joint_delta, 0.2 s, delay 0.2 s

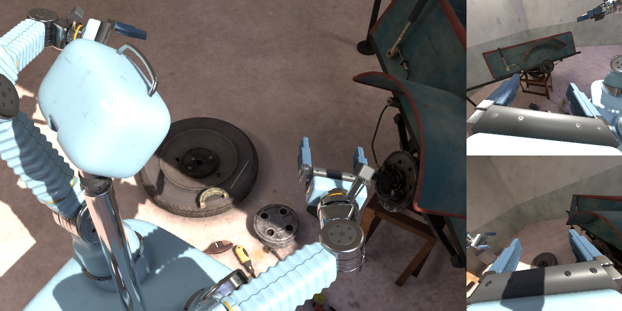R joints 14 -48 -7 129 56 55 110, 309 -252 889, 84 53 -12, 50 -84 -21, 94. L joints -6 -12 -38 109 53 90 51, 375 293 809, 37 -91 -19, -89 -30 -33, 94. Torso joints 175. Camera -382 -518 1769, 51 36 -78, 57 -82 -1

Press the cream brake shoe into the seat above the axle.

L516596471549534434402500
